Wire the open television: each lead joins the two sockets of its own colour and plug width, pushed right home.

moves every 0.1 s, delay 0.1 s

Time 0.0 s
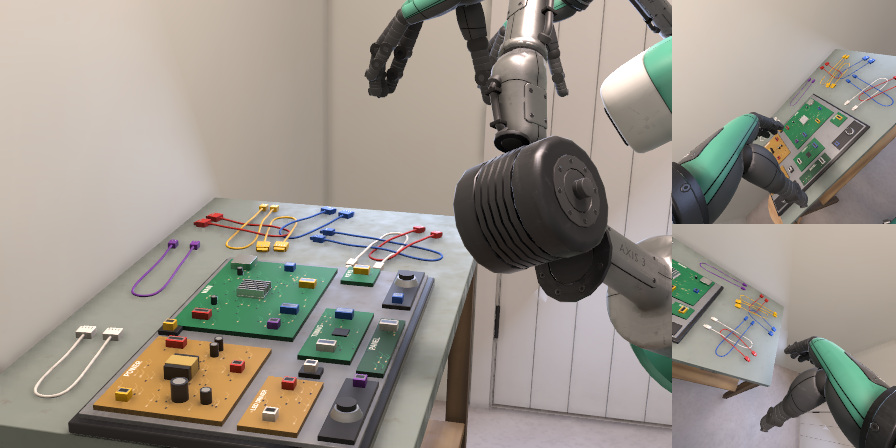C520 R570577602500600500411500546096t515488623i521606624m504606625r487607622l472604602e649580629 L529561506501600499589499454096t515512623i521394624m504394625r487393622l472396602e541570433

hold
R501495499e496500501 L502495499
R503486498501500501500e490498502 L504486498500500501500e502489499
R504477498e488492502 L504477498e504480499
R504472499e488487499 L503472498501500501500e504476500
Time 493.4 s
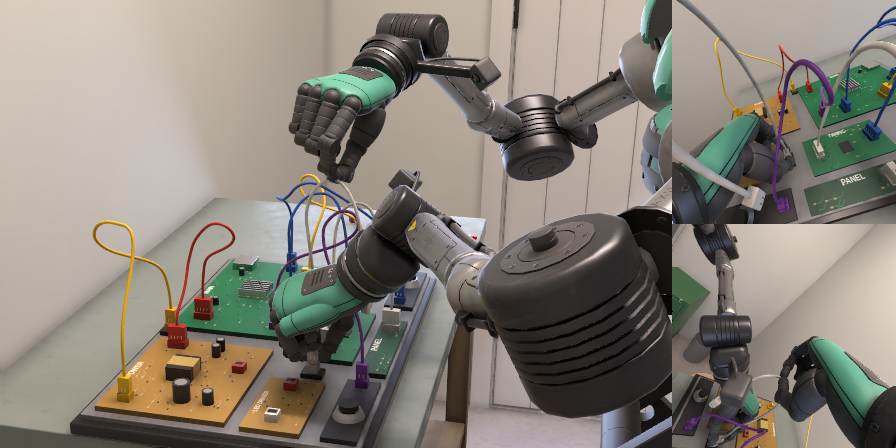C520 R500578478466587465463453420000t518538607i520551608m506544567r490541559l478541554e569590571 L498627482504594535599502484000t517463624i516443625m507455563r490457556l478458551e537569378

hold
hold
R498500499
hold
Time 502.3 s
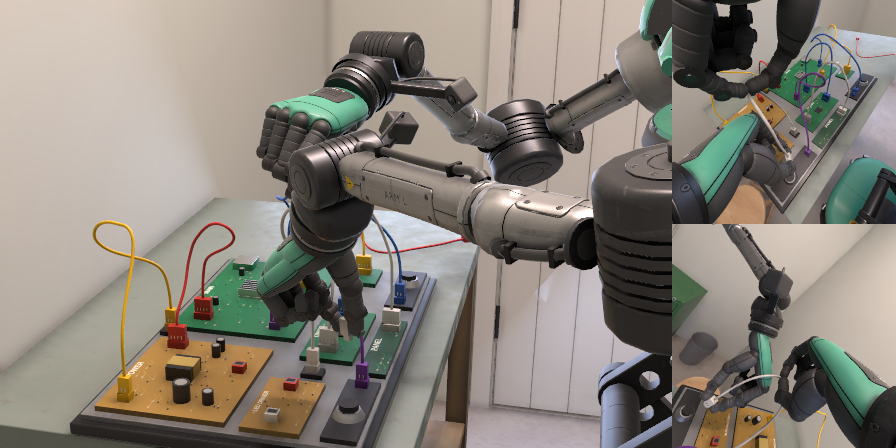C520 R492583467466587465463453420000t518538607i520551608m506544567r490541559l478541554e563590562 L503610464536591522576486436004t515470625i516446626m506456574r490460566l478461559e549553365

R491515495 L488508490501488503500t501487496i502511496
R489517494 L485508488501485504500m500500497r500500497
R488517494 L483509486501484505500m500500497r500500497l501500498
R488514494 L482510486501484505500i502512496m500500497l500500498
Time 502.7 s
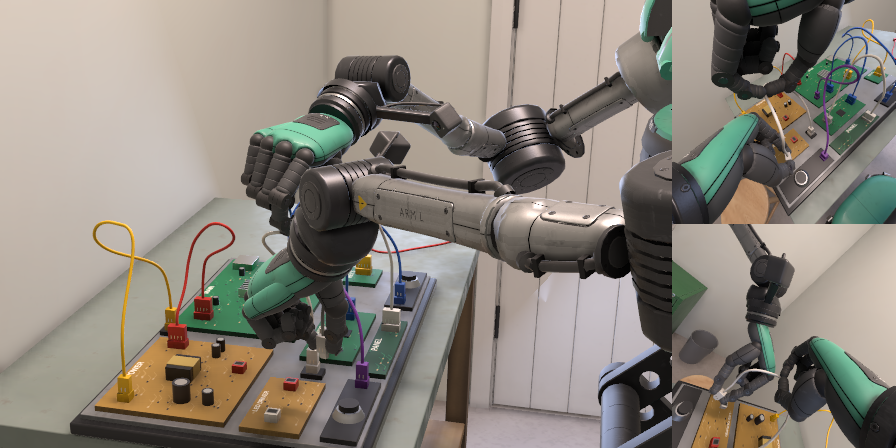C520 R488590465466587464463453420000t518538607i520551608m506544567r490541559l478541554e563592560 L497614459526592530588491453002t515468624i517446626m506456570r490460562l479461556e552553363

R487511494 L482511486501484505500t502489497m500500497r500500497l500500498
R487508494 L482512487501485505500m500500497r500500497l500500498
R489506495 L484511489501487504500
R492504495 L487510490500489503500m500500497r500499497l500499498
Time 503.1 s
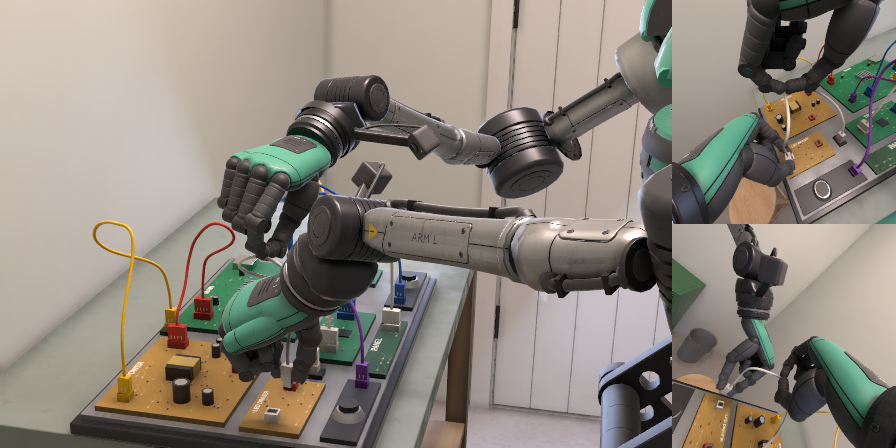C520 R482594462466587464463453420000t518538607i520551608m506544567r490541559l478541554e561591556 L489619454513593536596497472002t515468624i517446626m506456566r490460559l479461553e554553362

R495502497 L491507493500492503500
R496501499 L495504496500495502500
L498502499500497501500m500499498r499499499l500499499
hold
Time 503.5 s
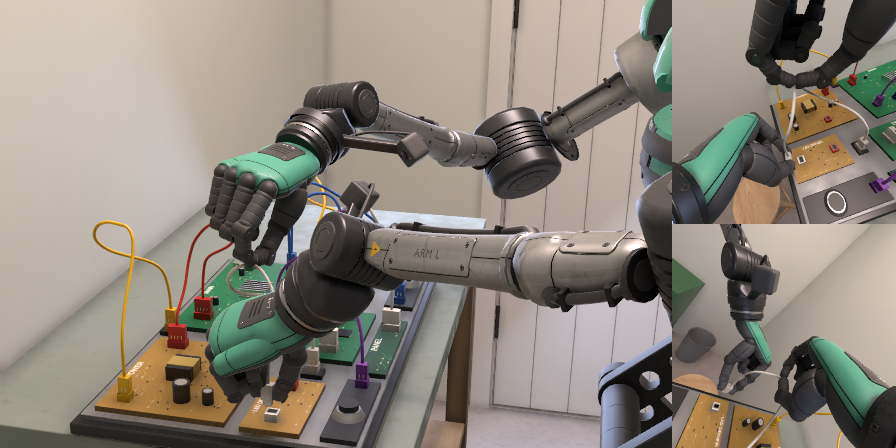C520 R480595461466587464463453420000t518538607i520551608m506544567r490541559l478541554e561591555 L486622452507593537598500481002t515468624i517446626m506456564r490459557l478460552e554554362

hold
Lt503489497r500499499l500499499
hold
R501501504 L501501504501497499500
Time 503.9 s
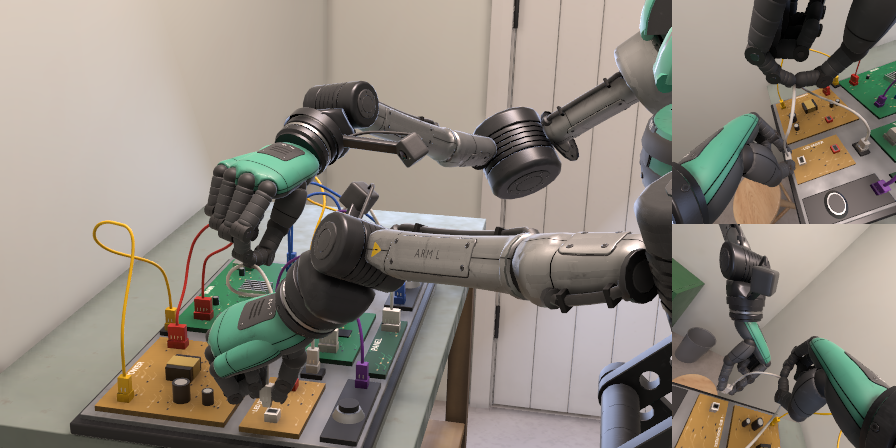C520 R480595461466587464463453420000t518538607i520551608m506544567r490541559l478541554e561591555 L486622452507593537598500481003t515468624i517446626m506455563r490458556l478458551e554554362

R502502508 L502503508503494499500
R503503511 L503503510504492499500
R503503511 L503503509503492499500
R502505506 L502505506502495500500
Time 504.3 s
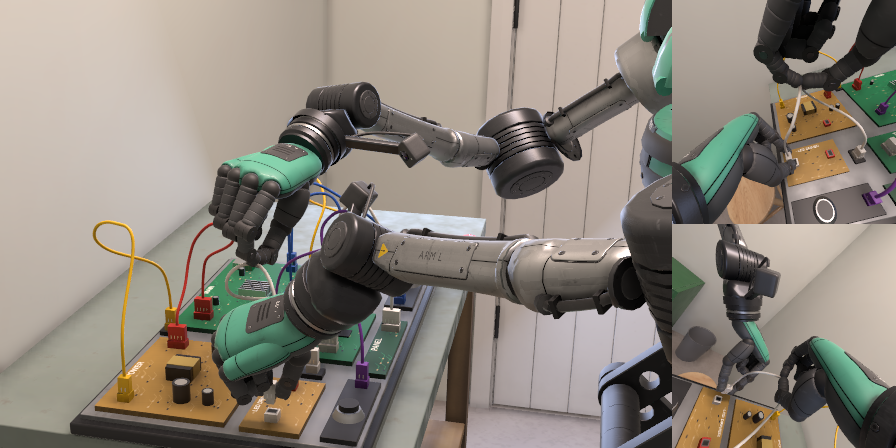C520 R481596465466587464463453420000t518538607i520551608m506544567r490541559l478541554e563592557 L487623456505591541600499491003t516468624i517446626m506455563r490458556l478458551e552555363

R501507502 L501508502
R500508500 L501509499
R500506500 L500507499
hold
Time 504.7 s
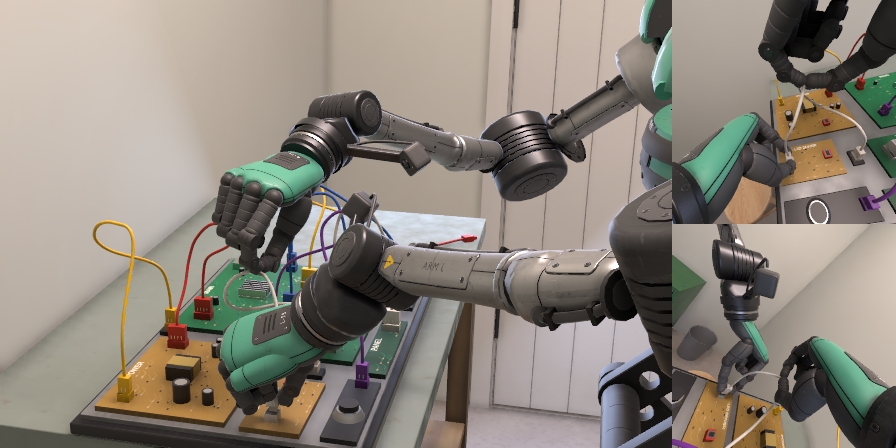C520 R481599466466587464463453420000t518538607i520551608m506544567r490541559l478541554e564593558 L487626456504591542600499493003t516468624i517447626m506455563r490458556l478458551e552557363

hold
hold
L501504500t501486496i501514494
L501507499t502477492i503523489m500500501r500500501l501500501
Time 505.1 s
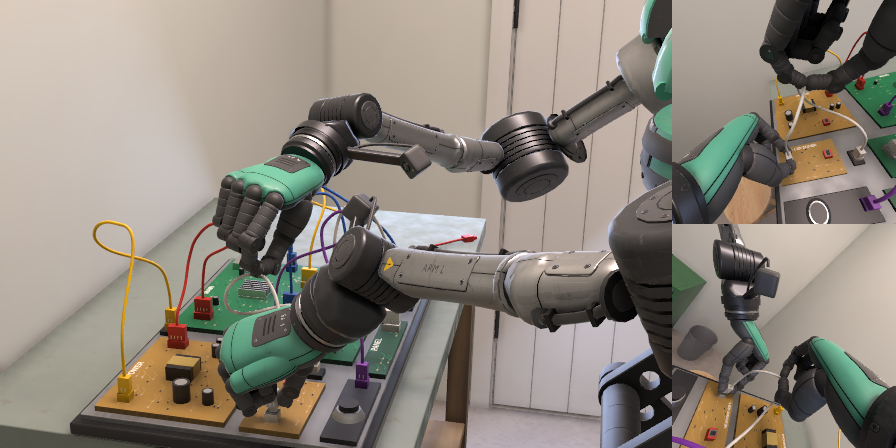C520 R482599466466587464463453420000t518538607i520551608m506544567r490541559l478541554e564593558 L487626456503591542600500493002t516468624i517447626m506455563r490458556l478458551e552557364

L501508499t503471488i505528485
L502510498r500499500
Lt502471488i505528485m500500499
Li505529484l500500499
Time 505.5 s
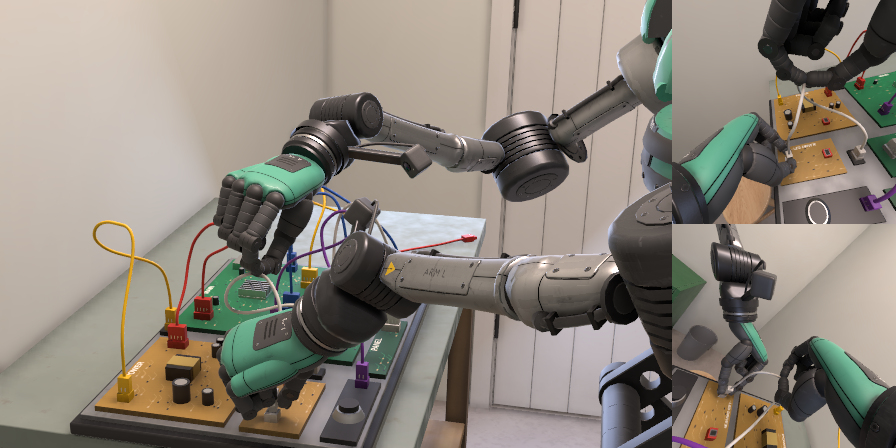C520 R482599466466587464463453420000t518538607i520551608m506544567r490541559l478541554e564593558 L487627456503590543600500493001t518467624i517447626m506455564r490457556l479458551e552557364

hold
hold
L501504499t499486496i502516494
L500501500t499500500i499500500l500500501
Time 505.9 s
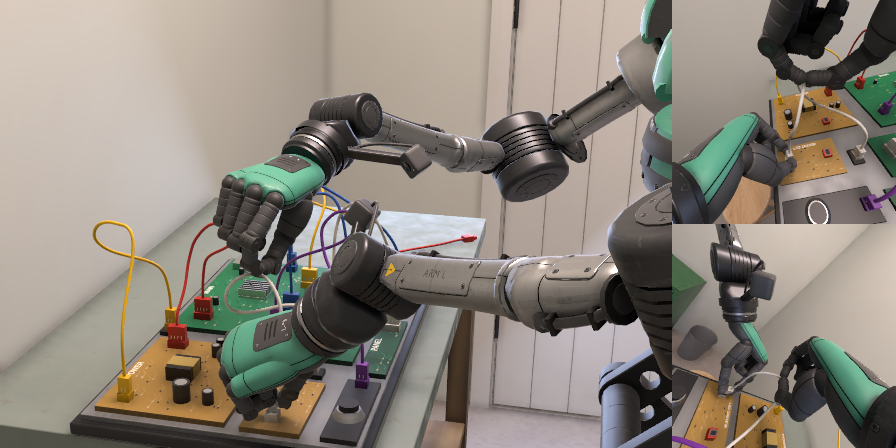C520 R482599466466587464463453420000t518538607i520551608m506544567r490541559l478541554e564593558 L487627456503590542600500493001t518467624i517446626m506455563r490457556l478458551e551557364

L500501500t500501500i500499500
L501501499499501500500t501502500i501499500
L501495499498505500500i500499499
L500488499497509501500t500502500i500498500
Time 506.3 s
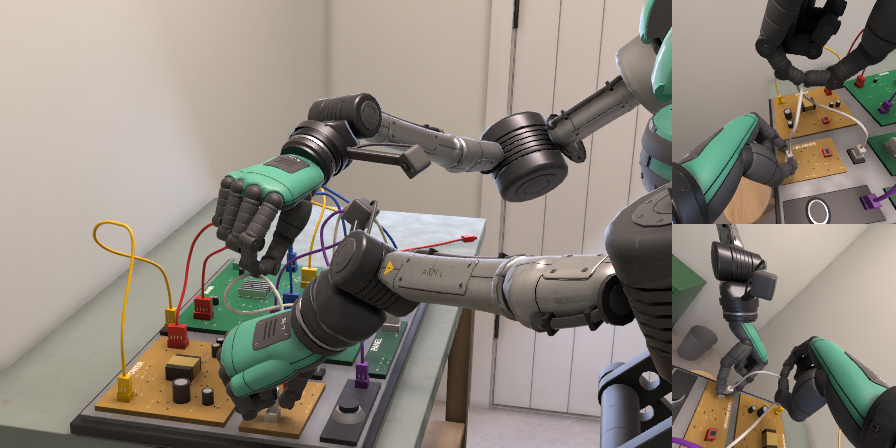C520 R481599466466587464463453420000t518538607i520551608m506544567r490541559l478541554e564593558 L487626456505591541599499490005t518470624i517444626m506455563r490457556l478458551e552557364

L499485498497511501500t499505500i499491499m500501504r500502503l501502502
R500500500 L500486498497511501500t497505500i499490499r500501503l500501503
L500491499498507501500t497503500i499494499m500501508r500502507l501502505
L500496500t498499500i499498500
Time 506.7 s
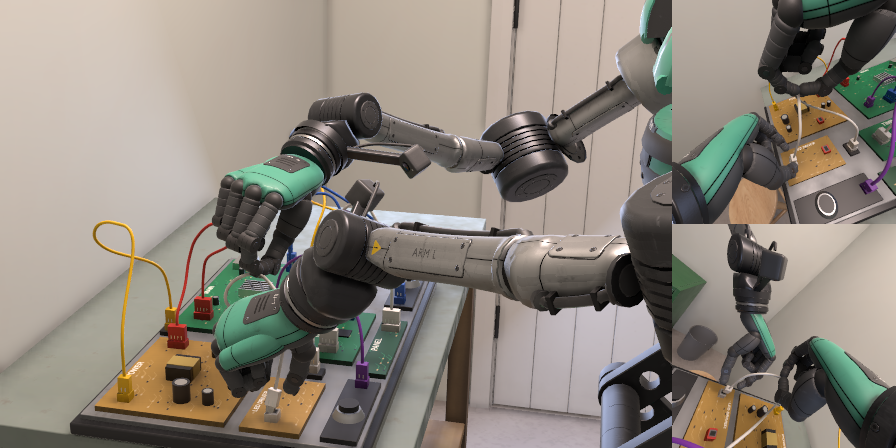C520 R481599466466587464463453420000t518538607i520551608m506544567r490541559l478541554e564593558 L487621455509593536597500476013t516474624i516435625m506456567r490458560l478460554e553554363

Lt499496500r500500504l500500503
Lm500500502r500500502l500500502
Lm500500502r500500502
Li500501500m500500502l500500501
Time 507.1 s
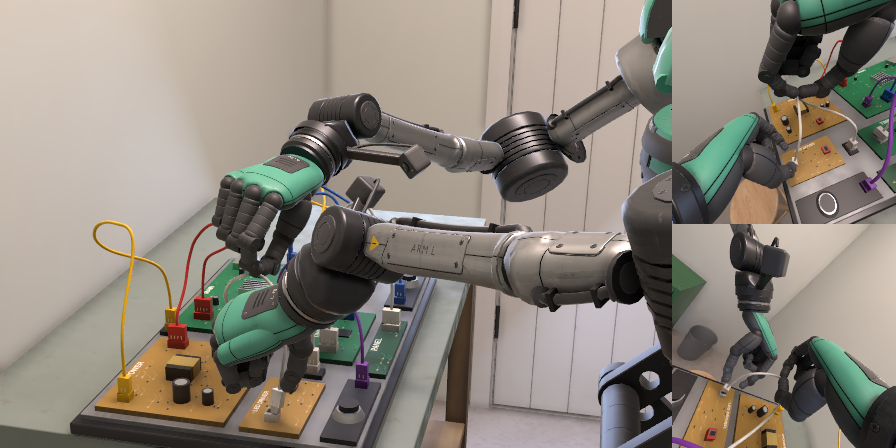C520 R481599466466587464463453420000t518538607i520551608m506544567r490541559l478541554e564593558 L487621455509593536597500476010t515471624i515435625m506457572r490459564l478460558e553554363

Lm500500502l500500501
Lm500500502r500501501
hold
hold
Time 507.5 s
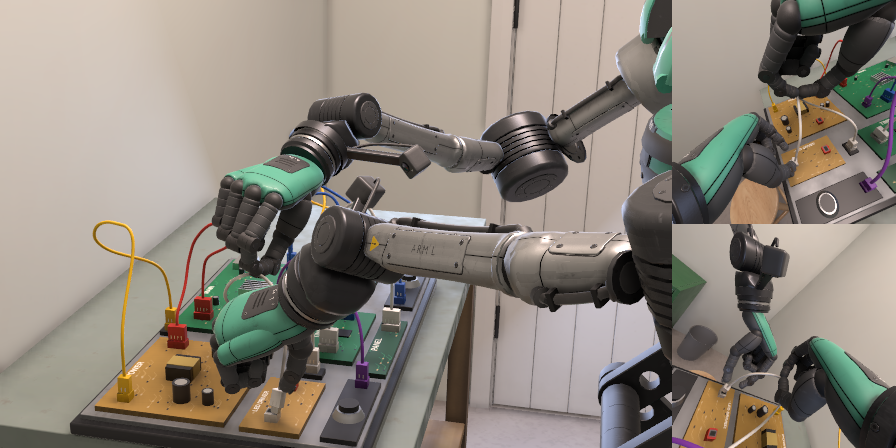C520 R481599466466587464463453420000t518538607i520551608m506544567r490541559l478541554e564593558 L487621455509593536597500476009t515471624i515436625m507457574r490460566l478460559e553554363

R500499499500499500500 Ll501501501
R499497499500497500500 L500500500500501500500
R497495497500495500500 L500500499500502500500
R496494496500494500500 L500500499500503500500
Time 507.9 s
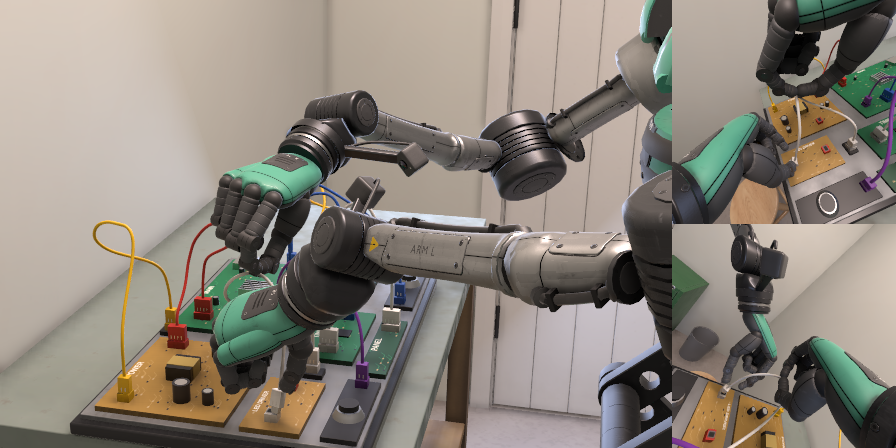C520 R481598465468587463466453418000t518538607i520551608m506544567r490541559l478541554e562592557 L487621455509593536597500475009t515471624i515436625m507457574r490460566l479461560e553554363

R495494493500493500500 L500500499
R494495491500491500500 L500500499500502500500
R493495489500490500500 L499500499500503500500
R492496488500490500500 L499500499500503500500
